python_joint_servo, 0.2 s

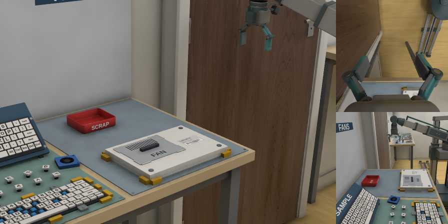R joints 77 110 114 114 0 -110 -77, 195 -629 179, 0 0 -100, 0 100 0, 96. Torso joints 502. Base. Camera 1700 528 653, -64 -68 -36, -73 68 2
arm.servo_j([1.342, 1.923, 0.114, 0.114, 0.001, -1.924, -1.341])
arm.gripper.move(0.096)
torso.move(0.502)
base.move(0.000, 0.000, 0.000)

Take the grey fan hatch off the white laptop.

arm.servo_j([1.339, 1.924, 0.114, 0.114, -0.001, -1.924, -1.339])
base.move(0.029, -0.002, 0.064)
